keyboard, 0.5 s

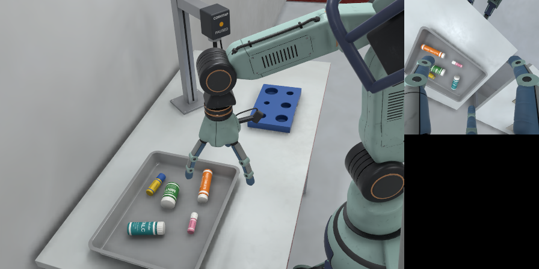R -5 649 689, 0 100 0, -22 0 -98, 142, tips 0 -82 147, 71 41 147, -71 41 147. Camera 950, -5 63 78, 100 8 0

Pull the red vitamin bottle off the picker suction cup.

> a5 f9 w43 i4 e5 j1 x21 thumb 0 14 -1 index -12 -7 -1 middle 12 -7 -1
